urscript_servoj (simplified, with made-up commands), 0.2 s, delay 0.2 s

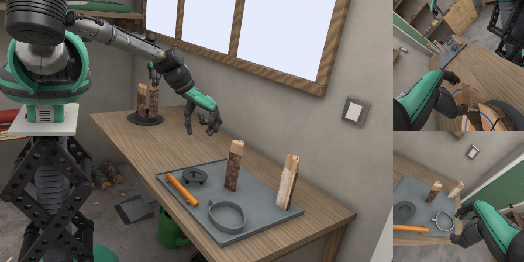R joints 5 119 -7 131 76 -46 60, 415 -325 297, 1 -2 -100, 99 -11 1, 42, tips 15 18 125, 24 75 126, 7 75 125, -10 40 66, -21 39 60. L joints 94 84 -96 84 128 -81 -87, 405 434 237, 3 0 -100, -14 99 0, 50, tips 15 -14 124, 24 -79 125, 7 -80 125, -10 -42 56, -22 -42 51. Torso joints 378. Base. Camera 131 -1126 643, 30 88 -38, 95 -28 11
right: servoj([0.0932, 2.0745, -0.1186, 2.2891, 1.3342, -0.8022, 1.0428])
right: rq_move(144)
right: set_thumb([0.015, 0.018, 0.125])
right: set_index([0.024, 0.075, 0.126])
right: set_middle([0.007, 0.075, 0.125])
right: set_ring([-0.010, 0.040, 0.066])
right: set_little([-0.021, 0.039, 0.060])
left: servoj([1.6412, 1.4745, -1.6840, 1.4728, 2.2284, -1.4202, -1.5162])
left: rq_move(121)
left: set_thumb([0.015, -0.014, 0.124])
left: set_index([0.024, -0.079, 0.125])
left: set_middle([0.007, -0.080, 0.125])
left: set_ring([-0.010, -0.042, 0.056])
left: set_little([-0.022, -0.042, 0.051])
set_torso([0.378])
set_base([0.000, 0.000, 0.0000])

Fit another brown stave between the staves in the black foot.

right: servoj([0.0972, 2.0742, -0.1231, 2.2898, 1.3341, -0.8011, 1.0415])
right: set_ring([-0.010, 0.040, 0.065])
right: set_little([-0.021, 0.039, 0.059])
left: servoj([1.6186, 1.4833, -1.6727, 1.3809, 2.2385, -1.4602, -1.6139])
left: rq_move(160)
left: set_thumb([0.016, -0.033, 0.121])
left: set_index([0.023, -0.069, 0.124])
left: set_middle([0.006, -0.069, 0.123])
left: set_little([-0.021, -0.042, 0.051])
